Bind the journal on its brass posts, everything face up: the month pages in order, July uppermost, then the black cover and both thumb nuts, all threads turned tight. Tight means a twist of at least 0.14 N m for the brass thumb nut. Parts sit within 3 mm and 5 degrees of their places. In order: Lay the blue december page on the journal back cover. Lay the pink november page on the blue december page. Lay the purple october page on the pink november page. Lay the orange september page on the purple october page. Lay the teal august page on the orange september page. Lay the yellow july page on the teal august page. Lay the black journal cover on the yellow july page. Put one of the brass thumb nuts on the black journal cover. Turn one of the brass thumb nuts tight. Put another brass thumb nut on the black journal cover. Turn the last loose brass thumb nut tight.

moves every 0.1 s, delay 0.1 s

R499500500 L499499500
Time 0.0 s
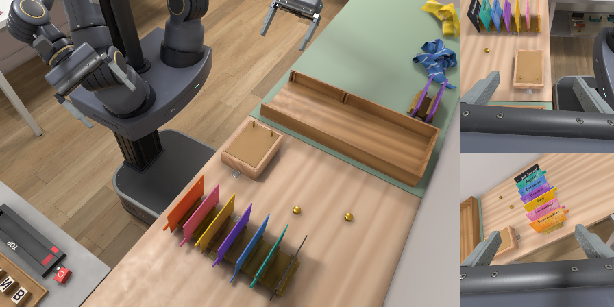C552 R437627380565561455428532439110e395576482 L535631445457568440420502560110e502567527

B502497500
B508488500
B516476500
B524464500
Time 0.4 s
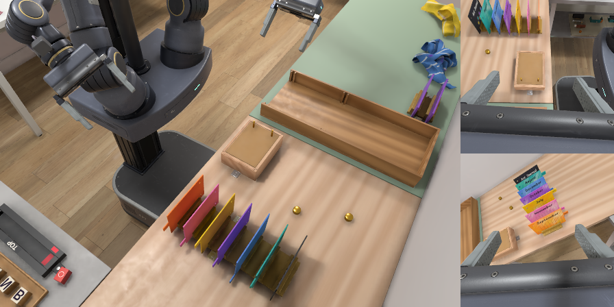C552 R437627377565561455428532438110e396576480 L535631442457567440420503560110e502567525

B528457500
B531453500
R500499501 L500500501 B533451500
B532453500
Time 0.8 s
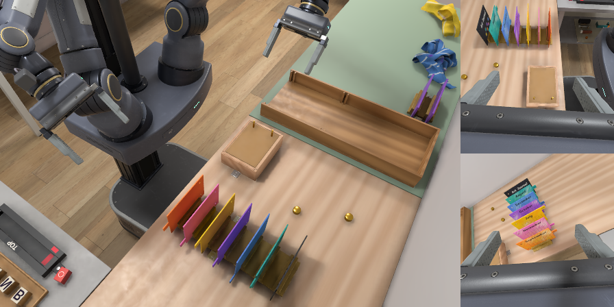C552 R438627349565561455428532439110e397576452 L536631415457568440420502560110e503567497

B529456500
B523464500
B517474501
B510486501
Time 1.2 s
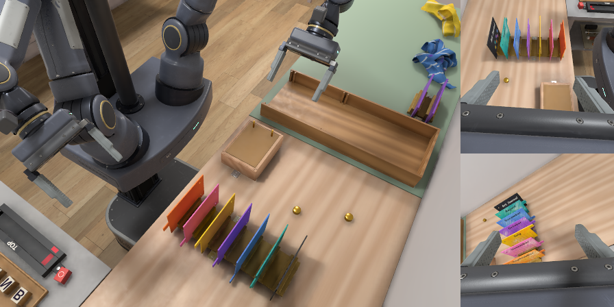C552 R439627330566561456428533439110e397576433 L536631395457568441420502560110e504567478

hold
hold
hold
hold
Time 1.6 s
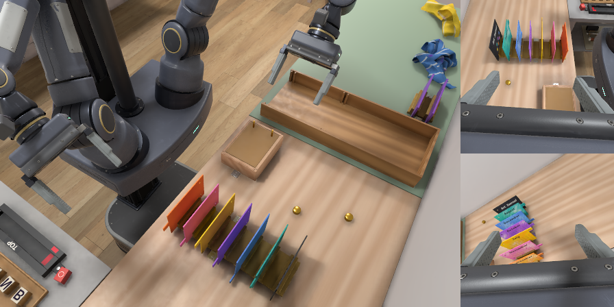C552 R439627330566561456428532438110e397576432 L537631395457568440420502560110e504567477

hold
hold
hold
R503501500499497500460 L499504504500499500460
R509503500499493501460 L498510510501497499460
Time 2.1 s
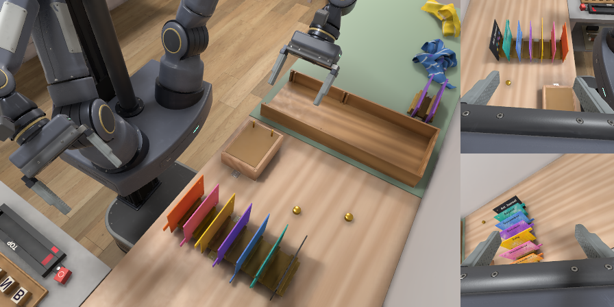C552 R440627329566561456428532438110e397576431 L537631395457568440420502560110e504567477

R517507501498488502460 L496519519502495499460
R524511501497482503500 L495528527503493499500
R532514500496477503460 L495536534504491499460
R537516500495473503460 L495541539504490498460
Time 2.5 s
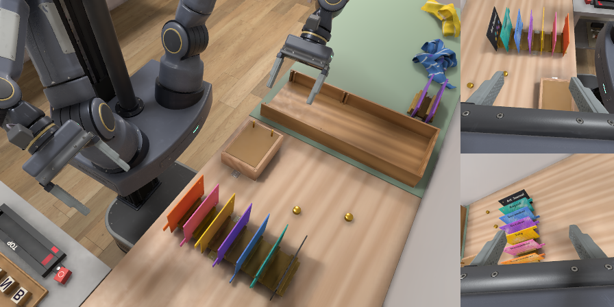C552 R447630329571562466439528426086e391573423 L536639402462570439416501554090e501566481

R538516501494472504460 L494543541504489498460
R538517501494471504460 L494545541505489499460
R539517501494471504460 L495544537505491499460
R537517500495472504463 L496540530504493499468
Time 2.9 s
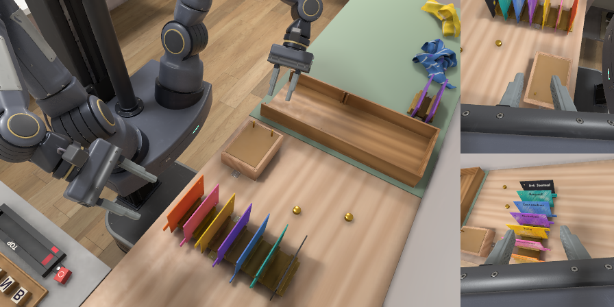C552 R463637329576565492474519405059e385565395 L533658420474574438408500540032e496566486

R537518501495471504500 L496538524502495499500
R537518501495471504500 L497534517501497500500
R536517501494472504500 L498524510501499500500
R535517500494471504500 L498514505
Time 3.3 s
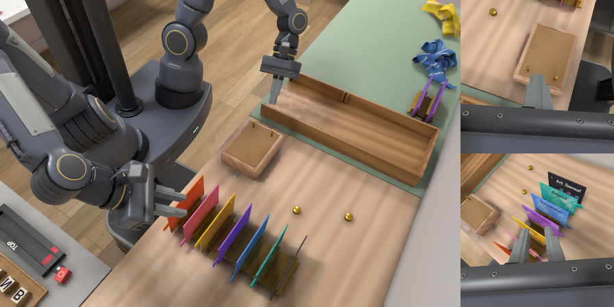C552 R480645329569570519516511402022e394563367 L532675430479576439405500532000e501568486

R534517500495471504500 L498506502
R534517499495472504500
R533517499495473503500
R532518499495474503500
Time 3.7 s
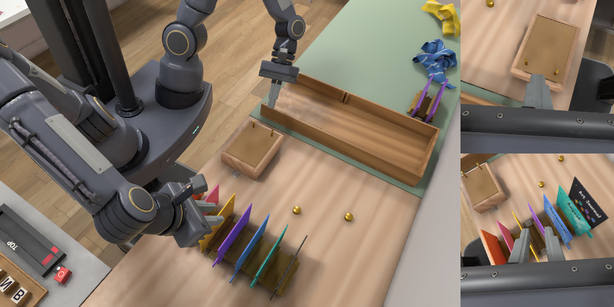C552 R497654329548577542560505420022e416570341 L532679431479577439405500532000e504569485

R530520499496478503500
R526522499496484502500
R522524498497490501500
R517523499499495501500
